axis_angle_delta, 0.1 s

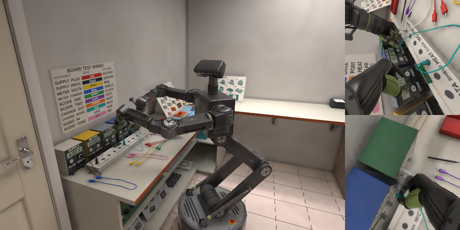R 560 -212 82, 67 27 -69, -37 -68 -63, 1, tips 14 36 125, 16 57 126, 6 45 63, -10 44 56, -22 42 51. L 653 -60 125, 62 -18 -76, 40 91 12, 12, tips 15 -28 124, 15 -66 125, 6 -44 74, -10 -40 66, -22 -39 59. Base. Camera 547 1270 665, -19 -93 -32, -98 21 -2

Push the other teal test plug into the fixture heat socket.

right position: -0.2 0.1 0.0; gripper: 0.0; thumb: 0.3 1.3 -0.4; index: 0.2 -1.2 -0.4; middle: 0.0 0.0 0.0; ring: 0.0 0.0 0.0; little: 0.0 0.0 0.0
left position: 0.0 0.0 0.0; thumb: 0.0 0.0 0.0; index: 0.0 0.0 0.0; middle: 0.0 0.0 -0.1; ring: 0.0 0.0 -0.1; little: 0.0 0.0 0.0
base: 0.0 0.0 0.0
